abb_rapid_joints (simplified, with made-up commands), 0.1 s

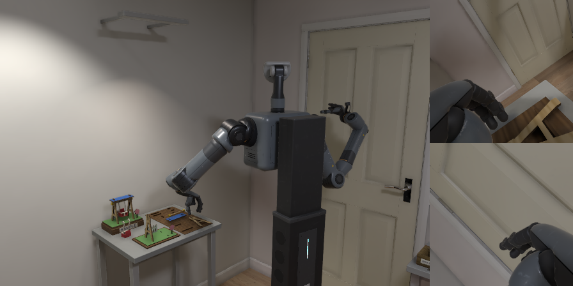R joints -17 12 91 128 -82 65 -139, 243 -532 601, 94 35 3, 34 -92 21, 96, tips 17 -13 122, 29 106 123, 6 107 125, -18 107 121. L joints 12 46 -30 95 81 -65 -58, 464 218 59, -10 -2 -99, -20 98 0, 47, tips 16 -15 124, 26 -78 125, 6 -78 125, -13 -40 67. Torso joints 756. Base. Camera -1169 1048 776, 85 -50 -18, -51 -86 0
T_ROB_R: MoveAbsJ [-16.8,11.8,90.7,127.5,-81.8,64.7,-139.3], v10, fine, tool0;
T_ROB_R: g_MoveTo 96.0;
T_ROB_R: Set_thumb [16.8,-12.7,121.9];
T_ROB_R: Set_index [29.1,105.9,123.5];
T_ROB_R: Set_middle [5.6,107.0,124.6];
T_ROB_R: Set_ring [-18.0,106.8,121.1];
T_ROB_L: MoveAbsJ [11.9,46.5,-30.2,95.2,81.2,-65.3,-58.4], v10, fine, tool0;
T_ROB_L: g_MoveTo 46.6;
T_ROB_L: Set_thumb [16.2,-15.1,123.6];
T_ROB_L: Set_index [26.4,-77.9,124.9];
T_ROB_L: Set_middle [5.6,-78.4,124.7];
T_ROB_L: Set_ring [-13.1,-40.2,66.6];
Set_torso [756.1];
Set_base [0.0,0.0,0.0];

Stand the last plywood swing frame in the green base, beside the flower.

T_ROB_L: MoveAbsJ [12.1,45.4,-30.9,93.2,80.8,-64.5,-59.8], v80, fine, tool0;
T_ROB_L: g_MoveTo 46.7;
T_ROB_L: Set_thumb [15.9,-15.0,123.9];
T_ROB_L: Set_index [26.9,-78.2,125.4];
T_ROB_L: Set_middle [5.6,-78.7,124.6];
T_ROB_L: Set_ring [-13.2,-40.2,66.7];
